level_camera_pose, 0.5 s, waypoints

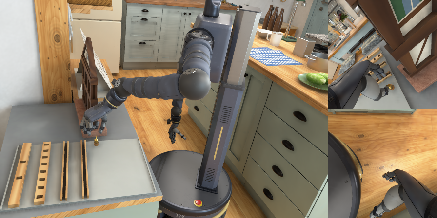R 235 1125 1623, 60 74 -31, -61 67 44, 96, tips 15 -12 123, 21 106 124, 4 106 125, -13 107 122, -28 104 102. L -199 639 929, 0 100 0, 96 0 28, 27, tips 15 -26 124, 24 -68 125, 6 -68 125, -10 -41 66, -21 -39 59. Base. Camera 1413, 6 48 88, 99 -12 0
R559781656560574469439567544096t500500500i500500500m500500500r500500500l500500500 L450660482500600500596500528027t500500500i500500500m500500500r500500500l500500500 B500500500

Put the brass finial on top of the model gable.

L452666482500600500596500528026t500498500i500501500m500502500
